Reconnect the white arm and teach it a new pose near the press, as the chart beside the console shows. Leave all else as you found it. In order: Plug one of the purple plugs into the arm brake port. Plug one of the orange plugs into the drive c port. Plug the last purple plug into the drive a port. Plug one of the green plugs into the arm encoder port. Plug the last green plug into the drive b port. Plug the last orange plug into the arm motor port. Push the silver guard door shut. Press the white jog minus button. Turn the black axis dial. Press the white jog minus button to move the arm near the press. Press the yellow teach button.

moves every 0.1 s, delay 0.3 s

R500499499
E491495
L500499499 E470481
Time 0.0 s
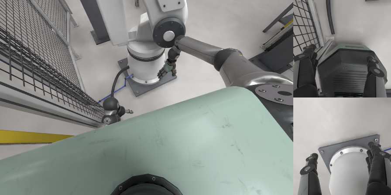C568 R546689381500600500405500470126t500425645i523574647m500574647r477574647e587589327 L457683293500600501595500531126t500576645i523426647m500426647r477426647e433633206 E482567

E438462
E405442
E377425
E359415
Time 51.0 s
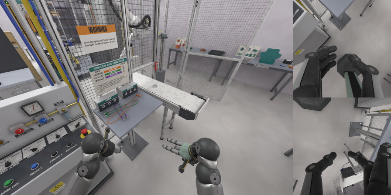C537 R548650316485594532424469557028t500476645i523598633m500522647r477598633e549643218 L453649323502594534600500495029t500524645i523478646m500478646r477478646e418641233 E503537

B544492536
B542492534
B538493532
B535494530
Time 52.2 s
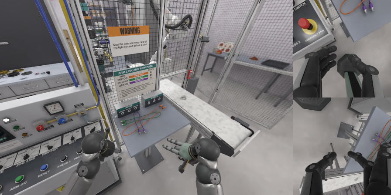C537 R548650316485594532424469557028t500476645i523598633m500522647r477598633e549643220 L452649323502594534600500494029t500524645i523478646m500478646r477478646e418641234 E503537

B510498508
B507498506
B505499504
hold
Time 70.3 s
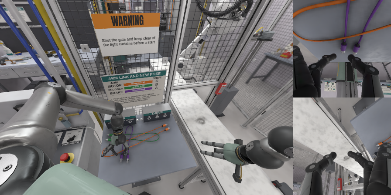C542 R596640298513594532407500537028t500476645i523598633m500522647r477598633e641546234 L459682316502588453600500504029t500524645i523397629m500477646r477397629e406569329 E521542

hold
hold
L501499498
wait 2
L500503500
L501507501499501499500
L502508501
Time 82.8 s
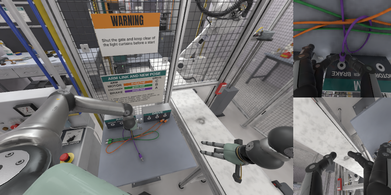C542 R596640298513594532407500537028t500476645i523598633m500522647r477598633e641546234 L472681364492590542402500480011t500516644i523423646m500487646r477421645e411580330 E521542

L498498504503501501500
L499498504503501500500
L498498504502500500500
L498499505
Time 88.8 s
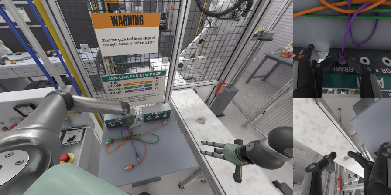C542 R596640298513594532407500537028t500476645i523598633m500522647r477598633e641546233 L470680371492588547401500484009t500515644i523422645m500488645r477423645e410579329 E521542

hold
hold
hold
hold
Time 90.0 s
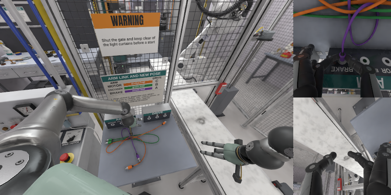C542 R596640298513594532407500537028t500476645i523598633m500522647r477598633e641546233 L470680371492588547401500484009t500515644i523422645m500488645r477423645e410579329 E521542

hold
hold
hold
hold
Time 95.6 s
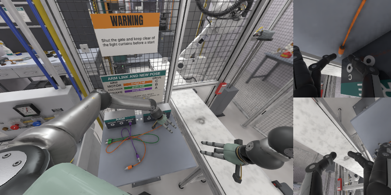C542 R596640298512594532407500537028t500476645i523598633m500522647r477598633e641546234 L537684378533589532431500572029t500524645i523397629m500478647r477397629e448584336 E521542

hold
hold
hold
hold
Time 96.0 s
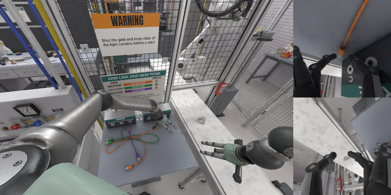C542 R596640298513594532407500537028t500476645i523598633m500522647r477598633e641546234 L537684378534589532431500572029t500524645i523397629m500478647r477397629e449584336 E521542

hold
hold
hold
hold
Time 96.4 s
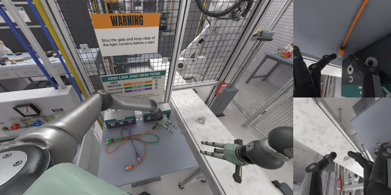C542 R596640298512594532407500537028t500476645i523598633m500522647r477598633e641546234 L537685378534589532431500572029t500524645i523397629m500478647r477397629e448584336 E521542

hold
hold
hold
hold
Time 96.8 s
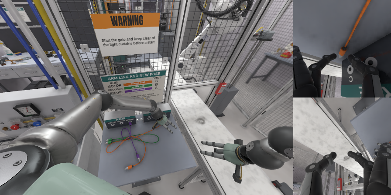C542 R596640298512594532407500537028t500476645i523598633m500522647r477598633e641546234 L537685378534589532431500572029t500524645i523397629m500478647r477397629e448584336 E521542

hold
L499500499500503499500
L499501499500506499500
L498503500500508500500
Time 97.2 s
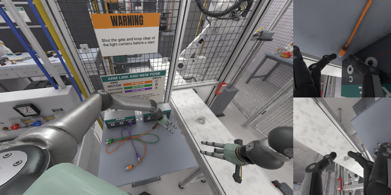C542 R596640298512594532407500537028t500476645i523598633m500522647r477598633e641546234 L537684378534589532431500572029t500524645i523397629m500478647r477397629e448584336 E521542

L499503500500509500500
L500504499
L499505499
L499505498
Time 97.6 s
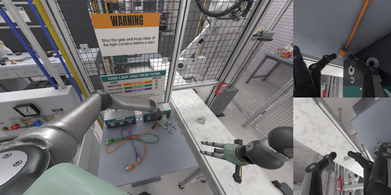C542 R596640298512594532407500537028t500476645i523598633m500522647r477598633e641546234 L537685378536588529437500577029t500524645i523397629m500478647r477397629e448584336 E521542

L499504499
L499505499500501499500
L499505499
L498505500
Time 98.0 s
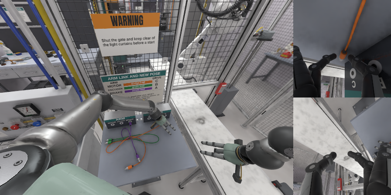C542 R596640298512594532407500537028t500476645i523598633m500522647r477598633e641546234 L537688378538588528440500580029t500524645i523397629m500478647r477397629e448585336 E521542

L499504499
L499505499
L499499499
hold
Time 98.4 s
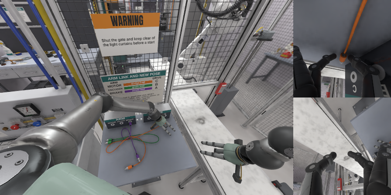C542 R596640298512594532407500537028t500476645i523598633m500522647r477598633e641546234 L537690378539588527441501581029t500524645i523397629m500478647r477397629e449587336 E521542

hold
hold
hold
hold
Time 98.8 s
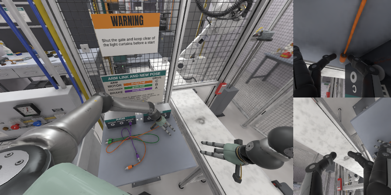C542 R596640298512594532407500537028t500476645i523598633m500522647r477598633e641546234 L537690378538588528441501581029t500524645i523397629m500478647r477397629e449587336 E521542

L499500499
L499501499t500499500m500503500
Lt500495500m500506500
hold
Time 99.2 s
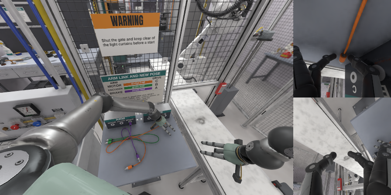C542 R596640298512594532407500537028t500476645i523598633m500522647r477598633e641546234 L537690378539588527441501581029t500524645i523397629m500478647r477397629e449587336 E521542

L499501498500500500500m500506500
Lt500495500m500506500
Lt500495500m500506500
Lt500495500m500506500
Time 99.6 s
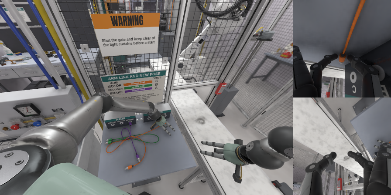C542 R596640298512594532407500537028t500476645i523598633m500522647r477598633e641546234 L537690379539588528441500581022t500522645i523397629m500482647r477397629e449587336 E521542

Lt500496499m500508497r500501501
Lt500485494i500503502m500524488r500505504
Lt500475487i500506505m500536476r500506505
L500500499t500472485i500506505m500539473r500506505
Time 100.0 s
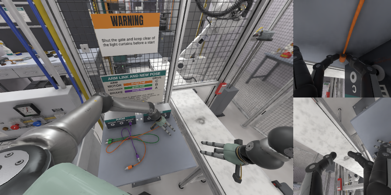C542 R596640298512594532407500537028t500476645i523598633m500522647r477598633e641546234 L537690378538588528441500581015t500519645i523397629m500487648r477397629e449587336 E521542

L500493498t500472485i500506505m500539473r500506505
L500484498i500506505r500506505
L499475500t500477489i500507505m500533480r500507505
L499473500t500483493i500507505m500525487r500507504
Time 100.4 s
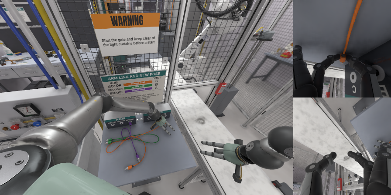C542 R596640298512594532407500537028t500476645i523598633m500522647r477598633e641546234 L537690378538588528441500581010t500517644i523402633m500489646r477402633e449587335 E521542

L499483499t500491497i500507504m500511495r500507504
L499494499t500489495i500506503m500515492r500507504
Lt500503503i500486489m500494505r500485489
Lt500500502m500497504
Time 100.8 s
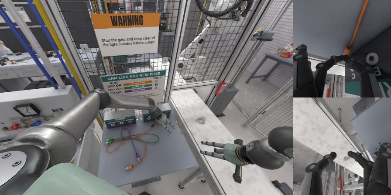C542 R596640298512594532407500537028t500476645i523598633m500522647r477598633e641546234 L537682378539588528441500581000t500511642i523410639m500500641r477411639e446583337 E521542

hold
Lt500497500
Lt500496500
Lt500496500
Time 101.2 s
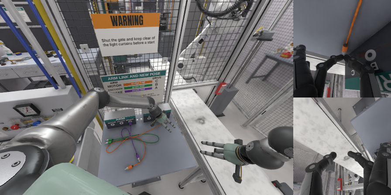C542 R596640298512594532407500537028t500476645i523598633m500522647r477598633e641546234 L537680378538588528441500581000t500513644i523403634m500496645r477403634e445582337 E521542

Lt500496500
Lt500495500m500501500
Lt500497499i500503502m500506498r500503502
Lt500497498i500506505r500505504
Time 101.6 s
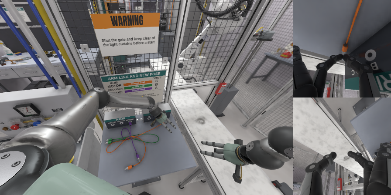C542 R596640298512594532407500537028t500476645i523598633m500522647r477598633e641546234 L537680378538588528441501581000t500511645i523398629m500495647r477398630e445582337 E521542

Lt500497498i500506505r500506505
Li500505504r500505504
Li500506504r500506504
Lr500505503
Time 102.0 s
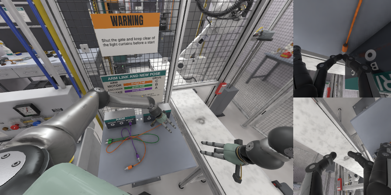C542 R596640298512594532407500537028t500476645i523598633m500522647r477598633e641546234 L537680378538588528441501581000t500509645i523400631m500495647r477401632e445582337 E521542

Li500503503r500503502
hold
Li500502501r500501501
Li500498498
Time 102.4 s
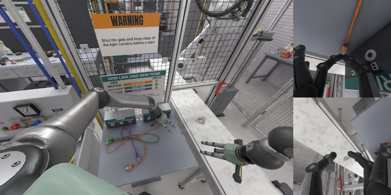C542 R596640298512594532407500537028t500476645i523598633m500522647r477598633e641546234 L537680378538588528441501581000t500509645i523407636m500495647r477408637e445582337 E521542

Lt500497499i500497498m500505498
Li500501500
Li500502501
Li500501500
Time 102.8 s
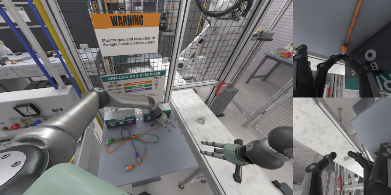C542 R596640298512594532407500537028t500476645i523598633m500522647r477598633e641546234 L537680378538588528441501581000t500509645i523409638m500495647r477409638e445582337 E521542

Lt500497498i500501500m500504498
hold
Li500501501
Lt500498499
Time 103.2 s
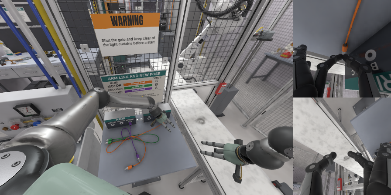C542 R596640298512594532407500537028t500476645i523598633m500522647r477598633e641546234 L537680378538588528441501581000t500510645i523409638m500495647r477409638e445582337 E521542

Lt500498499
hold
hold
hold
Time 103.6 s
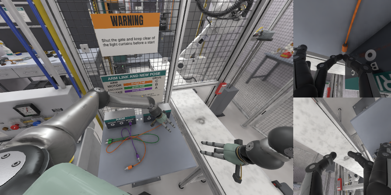C542 R596640298512594532407500537028t500476645i523598633m500522647r477598633e641546234 L537680378538588528441501581000t500510645i523409638m500495647r477409638e445582337 E521542

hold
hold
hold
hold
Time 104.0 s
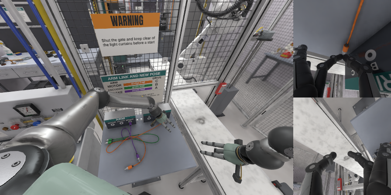C542 R596640298512594532407500537028t500476645i523598633m500522647r477598633e641546234 L537680378538588528441501581000t500510645i523409638m500496646r477409638e445582337 E521542

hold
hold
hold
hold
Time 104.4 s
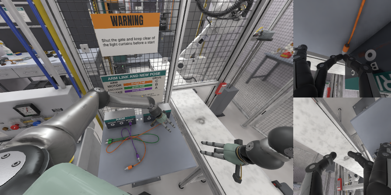C542 R596640298512594532407500537028t500476645i523598633m500522647r477598633e641546234 L537680378538588528441501581000t500510645i523409638m500496646r477409638e445582337 E521542

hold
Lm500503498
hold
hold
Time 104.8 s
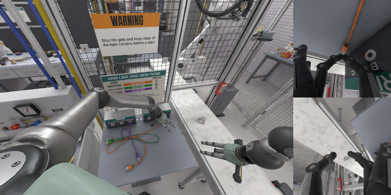C542 R596640298512594532407500537028t500476645i523598633m500522647r477598633e641546234 L537680378538588528441501581000t500510645i523409638m500496646r477409638e445582337 E521542

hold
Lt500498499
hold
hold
